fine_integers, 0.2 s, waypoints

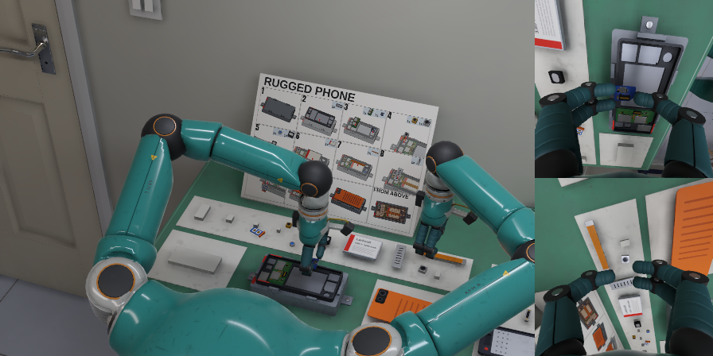R 544 -248 77, -1 0 -100, -98 18 1, 21, tips 0 -20 130, 12 18 131, -12 18 131. L 435 -18 58, 2 1 -100, -100 -5 -2, 22, tips 0 21 130, 12 -18 130, -12 -18 131. Base. Camera -754 -376 1331, 72 27 -64, 34 -94 -2
54416,-24816,7729,20086,-24106,-77,2091,0,-1952,12965,1152,1849,13073,-1151,1849,13073,43545,-1845,5803,-22643,21535,-122,2176,0,2090,12968,1152,-1786,13037,-1152,-1805,13066,0,0,0

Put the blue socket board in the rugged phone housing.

54406,-24827,7696,20090,-24111,-81,2114,0,-1935,12964,1152,1877,13086,-1152,1877,13086,41643,-5044,6003,-22264,21928,-127,684,0,1777,12839,1152,-1516,12939,-1151,-1554,13010,-12,3,-1
